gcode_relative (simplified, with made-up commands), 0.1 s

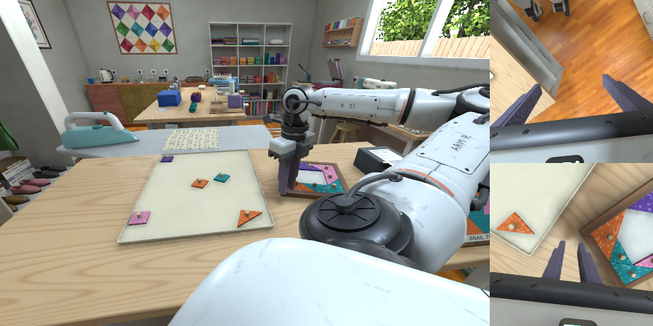R 164 -569 61, 0 -1 -100, -51 -86 1, 26. L 492 182 362, 0 0 -100, 0 100 0, 128. Base. Head -68 30. Camera 104 -84 418, 32 -80 -50, -93 -37 0

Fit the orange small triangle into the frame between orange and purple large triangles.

T1 G91 G1 X16.0 Y20.3 Z-1.1
